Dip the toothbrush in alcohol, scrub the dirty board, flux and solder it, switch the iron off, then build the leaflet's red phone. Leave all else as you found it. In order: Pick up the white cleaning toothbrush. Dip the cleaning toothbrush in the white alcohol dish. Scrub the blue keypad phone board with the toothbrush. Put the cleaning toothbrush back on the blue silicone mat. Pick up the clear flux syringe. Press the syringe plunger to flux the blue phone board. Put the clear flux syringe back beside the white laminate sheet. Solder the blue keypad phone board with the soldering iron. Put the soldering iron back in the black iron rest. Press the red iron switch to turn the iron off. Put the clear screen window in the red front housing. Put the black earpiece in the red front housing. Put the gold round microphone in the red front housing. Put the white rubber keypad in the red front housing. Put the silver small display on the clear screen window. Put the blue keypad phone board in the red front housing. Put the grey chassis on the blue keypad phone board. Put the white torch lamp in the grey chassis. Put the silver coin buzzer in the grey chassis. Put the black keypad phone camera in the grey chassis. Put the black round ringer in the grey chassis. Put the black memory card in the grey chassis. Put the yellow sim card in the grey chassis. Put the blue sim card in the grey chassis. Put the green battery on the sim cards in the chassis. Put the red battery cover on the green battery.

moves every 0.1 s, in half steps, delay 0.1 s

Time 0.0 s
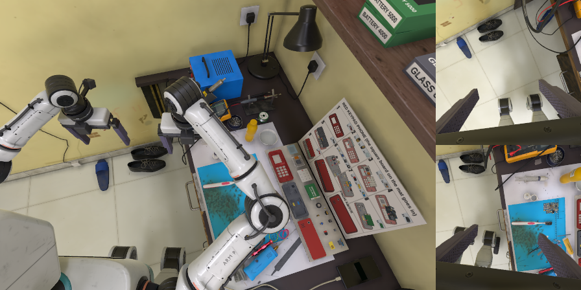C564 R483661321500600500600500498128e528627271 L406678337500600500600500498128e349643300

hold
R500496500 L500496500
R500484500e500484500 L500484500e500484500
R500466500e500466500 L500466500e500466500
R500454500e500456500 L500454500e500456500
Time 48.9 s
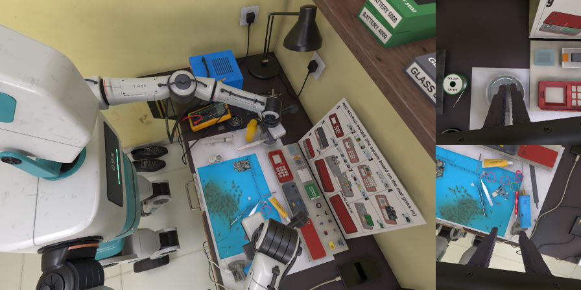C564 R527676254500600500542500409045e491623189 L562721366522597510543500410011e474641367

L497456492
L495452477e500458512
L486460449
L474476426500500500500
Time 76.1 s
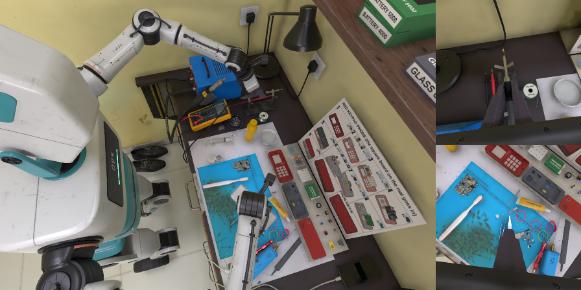C564 R533698286518597518571500430000e499632202 L551697407551585514527500404015e445622412

L464428433499502503500
L461436425499506506500
L461448413496512512500e500464488
L459460403495516518500e510464479
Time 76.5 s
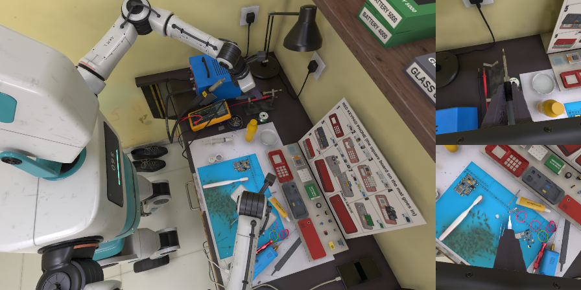C564 R533698286518597518571500430000e499632202 L543682392550586512524500403015e441613413

L459474396497522521500e519470474
L458482394497524525500
L453494394498526530500
L447506396497528535500
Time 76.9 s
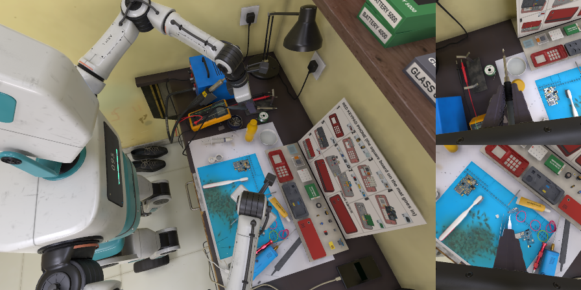C564 R533698286518597518571500430000e499631202 L534676370536593504508501400015e444606407

L441522402499528543500
L439534409503528548500e564506430
L442548421505526549500e564518425
L447558437507522543500e559530429
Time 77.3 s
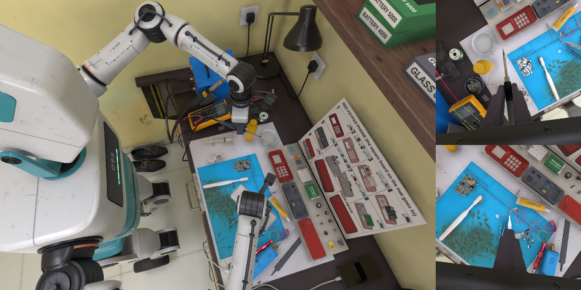C564 R533698286518597518571499430000e499631202 L521682349505600500486500401015e456606396

L462564456505516530500e543534446
L477564472505510518500
L489564486501506509500
L495564496499502503500
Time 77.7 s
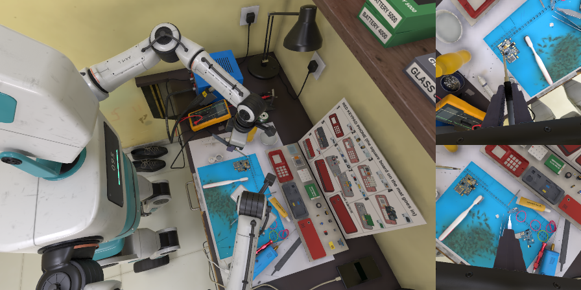C564 R533698286518597518571499430000e499632202 L514695341484599504476500403015e466613383

L497554499
L500538500500500500500
L502518499
L502506499
